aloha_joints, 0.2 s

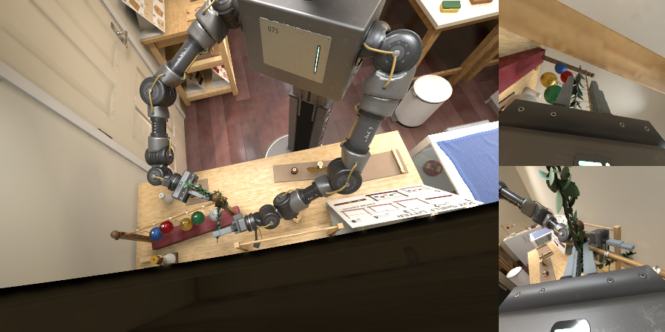R joints 66 27 -104 55 11 68 -109, 603 -91 289, -14 99 -8, 99 14 -3, 7. L joints 39 9 -69 53 18 16 -35, 702 -11 205, 75 -66 3, 8 14 99, 30. Torso joints 921. Base. Camera 655 253 1104, -25 -30 -92, -51 85 -14
[0.677, 0.163, -1.197, 0.931, 0.311, 0.272, -0.617, 0.27, 1.157, 0.479, -1.811, 0.957, 0.190, 1.183, -1.907, 0.06, 0.921, 0.000, 0.000, 0.000]

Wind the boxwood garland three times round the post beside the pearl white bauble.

[0.677, 0.163, -1.197, 0.933, 0.312, 0.270, -0.617, 0.27, 1.158, 0.479, -1.812, 0.958, 0.190, 1.182, -1.907, 0.04, 0.921, 0.000, 0.000, 0.000]
